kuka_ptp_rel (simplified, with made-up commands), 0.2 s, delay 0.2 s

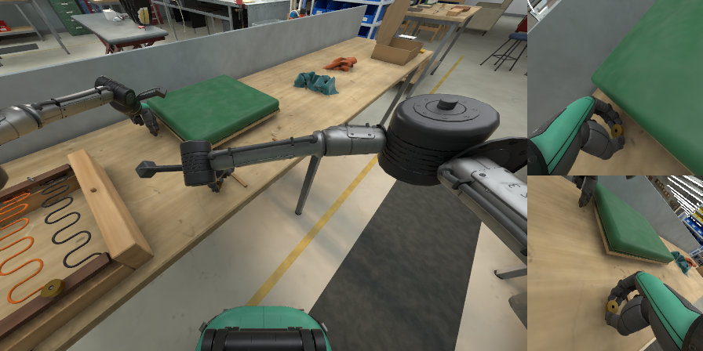R joints 99 5 -100 97 47 -81 95, 476 142 18, 3 0 -100, 100 9 2, 16, tips 15 29 124, 24 61 125, 6 61 125, -10 40 63, -21 39 56. L joints 100 40 -105 47 74 -47 44, 731 425 15, 1 1 -100, -91 -42 -2, 18, tips 15 -31 124, 24 -63 125, 6 -63 125, -10 -40 61, -21 -40 55. Torso joints 177. Base. Head 0 38. Camera 168 13 418, 65 -1 -76, 0 -100 1

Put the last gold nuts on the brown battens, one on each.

R: PTP_REL {A1 1.83, A2 4.81, A3 1.61, A4 3.25, A5 1.88, A6 1.47, A7 -4.44}
R: GRIP(1.8)
R: SET_middle({middle_x 0.3, middle_y -1.3, middle_z 0.2})
R: SET_ring({ring_x 0.1, ring_y 0.0, ring_z -1.2})
R: SET_little({little_x -0.5, little_y -0.2, little_z -1.4})
L: PTP_REL {A1 2.38, A2 0.76, A3 1.00, A4 1.38, A5 0.05, A6 -2.94, A7 -0.87}
L: GRIP(2.7)
L: SET_thumb({thumb_x -1.7, thumb_y 5.8, thumb_z 2.4})
L: SET_index({index_x 0.3, index_y -3.5, index_z 0.8})
L: SET_middle({middle_x 0.4, middle_y -3.5, middle_z 1.1})
L: SET_ring({ring_x 0.1, ring_y -0.6, ring_z -1.2})
L: SET_little({little_x -0.4, little_y 0.1, little_z -1.1})
